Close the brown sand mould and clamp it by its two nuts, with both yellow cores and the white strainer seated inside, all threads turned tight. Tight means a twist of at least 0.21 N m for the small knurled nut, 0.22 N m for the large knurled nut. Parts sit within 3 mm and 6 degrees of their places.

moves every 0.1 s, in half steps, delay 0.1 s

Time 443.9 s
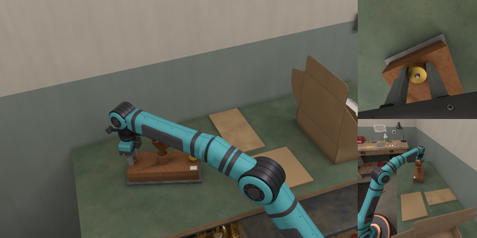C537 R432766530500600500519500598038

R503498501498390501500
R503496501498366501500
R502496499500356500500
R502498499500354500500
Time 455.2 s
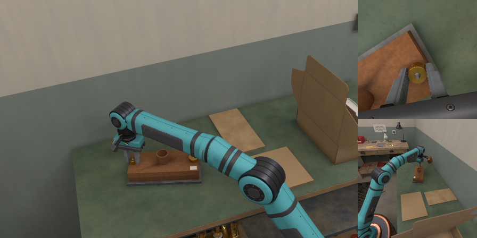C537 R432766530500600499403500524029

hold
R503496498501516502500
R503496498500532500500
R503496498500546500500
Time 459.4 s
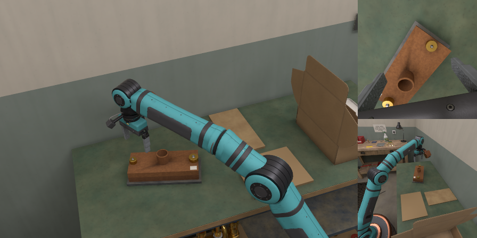C537 R440739525500600500429500570110

done
